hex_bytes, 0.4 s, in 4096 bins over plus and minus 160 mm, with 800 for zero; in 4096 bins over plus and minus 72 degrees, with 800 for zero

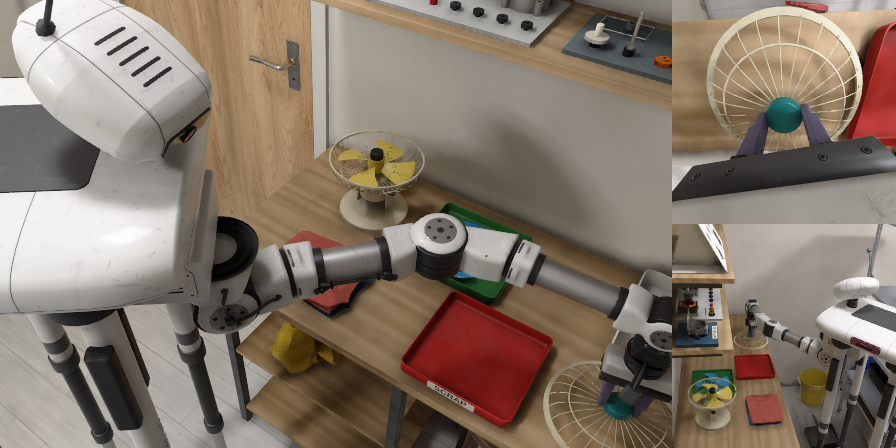R 502 957 561, 0 100 -1, -91 0 42, 46. Base. Camera 1059, 0 69 73, 100 0 0

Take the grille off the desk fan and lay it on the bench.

7FD7F89F4800800800AD3800800800
